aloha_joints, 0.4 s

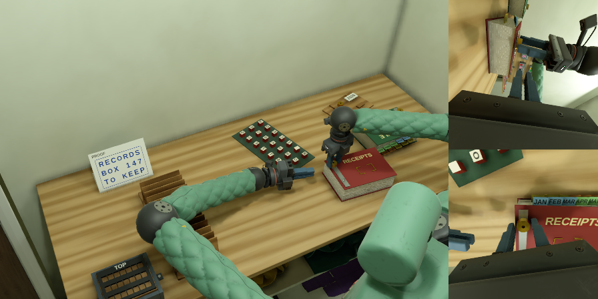R joints 64 85 -62 128 -91 93 52, 549 -473 91, 0 0 -100, -16 -99 0, 33. L joints 94 6 -116 94 32 44 -38, 569 -362 103, -56 -83 0, 1 0 100, 7. Torso joints 548. Base. Camera -101 680 1388, 52 -49 -70, -68 -73 -1
[1.645, 0.100, -2.019, 1.634, 0.560, 0.776, -0.664, 0.06, 1.122, 1.486, -1.083, 2.242, -1.584, 1.621, 0.906, 0.30, 0.548, 0.000, 0.000, 0.000]

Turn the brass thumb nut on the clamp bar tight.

[1.646, 0.101, -2.019, 1.635, 0.561, 0.776, -0.663, 0.08, 1.166, 1.487, -1.127, 2.239, -1.578, 1.621, 0.042, 0.30, 0.547, 0.000, 0.000, 0.000]
